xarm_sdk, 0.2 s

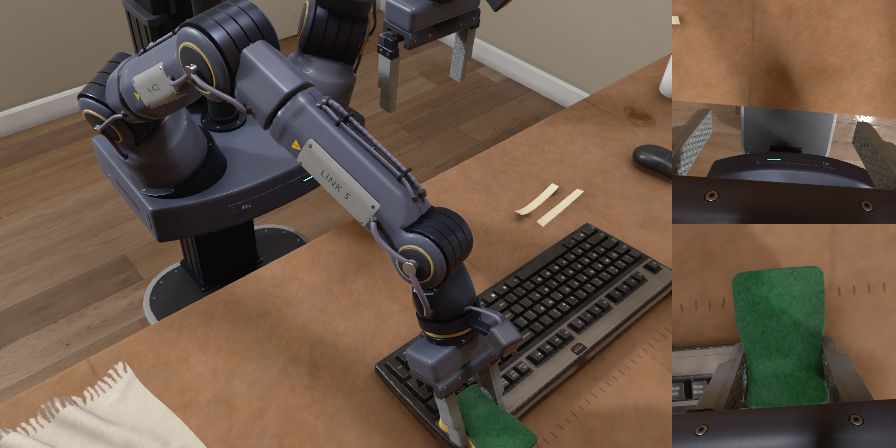R 727 -95 799, 48 0 -88, 0 -100 0, 52. L 442 56 1049, 0 0 -100, 0 -100 0, 110. Camera 919 -450 1451, -58 45 -68, 61 79 0
right.set_servo_cartesian([726.8, -94.7, 798.6, 179.8, -28.5, 0.1])
right.set_gripper_position(405)
left.set_servo_cartesian([442.3, 56.2, 1049.3, -180.0, 0.1, 0.0])
left.set_gripper_position(850)

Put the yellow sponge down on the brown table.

right.set_servo_cartesian([727.0, -96.5, 799.0, 179.8, -28.5, 0.0])
right.set_gripper_position(390)
left.set_servo_cartesian([442.4, 56.1, 1049.2, -180.0, 0.0, 0.0])
